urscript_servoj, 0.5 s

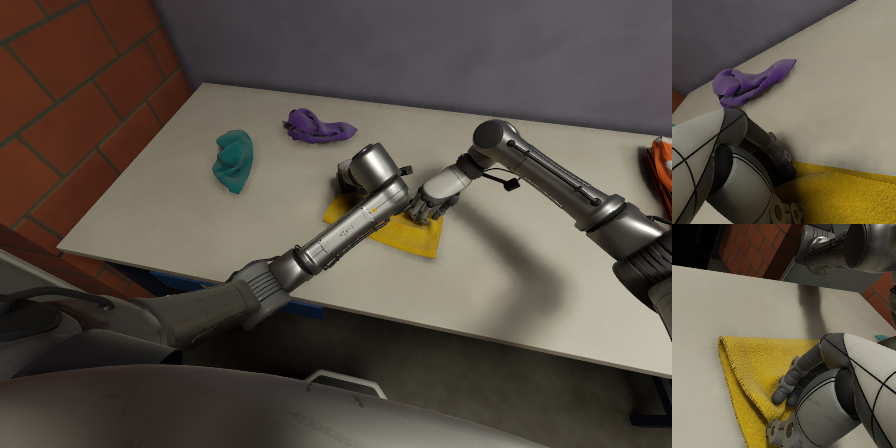R joints 51 39 -50 88 98 -83 -73, 598 -137 844, 0 0 -100, -51 86 0, 21, tips 16 34 134, 24 66 134, 6 75 136, -12 68 131. L joints 30 0 -34 91 -18 -100 67, 642 69 844, 1 0 -100, -86 -51 -1, 25, tips 15 -28 134, 25 -70 135, 7 -69 135, -11 -70 131. Torso joints 750. Base. Head 12 55. Camera 126 14 1438, 56 12 -82, 21 -98 0
servoj([0.8861, 0.6873, -0.8702, 1.5319, 1.7126, -1.4441, -1.2724]) # right
rq_move(204) # right
set_thumb([0.016, 0.034, 0.134]) # right
set_index([0.024, 0.066, 0.134]) # right
set_middle([0.006, 0.075, 0.136]) # right
set_ring([-0.012, 0.068, 0.131]) # right
servoj([0.5180, 0.0055, -0.5923, 1.5820, -0.3174, -1.7456, 1.1702]) # left
rq_move(193) # left
set_thumb([0.015, -0.028, 0.134]) # left
set_index([0.025, -0.070, 0.135]) # left
set_middle([0.007, -0.069, 0.135]) # left
set_ring([-0.011, -0.070, 0.131]) # left
set_torso([0.750])
set_base([0.000, 0.000, 0.0000])
set_head([0.2077, 0.9613])

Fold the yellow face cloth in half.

servoj([0.8892, 0.6883, -0.8674, 1.5172, 1.7160, -1.4506, -1.2854]) # right
rq_move(139) # right
set_thumb([0.013, 0.022, 0.134]) # right
set_index([0.024, 0.084, 0.135]) # right
set_middle([0.006, 0.089, 0.135]) # right
set_ring([-0.012, 0.080, 0.131]) # right
servoj([0.5230, 0.0087, -0.5869, 1.5746, -0.3127, -1.7387, 1.1682]) # left
rq_move(153) # left
set_thumb([0.014, -0.022, 0.134]) # left
set_index([0.025, -0.079, 0.135]) # left
set_middle([0.007, -0.079, 0.135]) # left
set_ring([-0.011, -0.080, 0.131]) # left
set_head([0.2061, 0.9613])
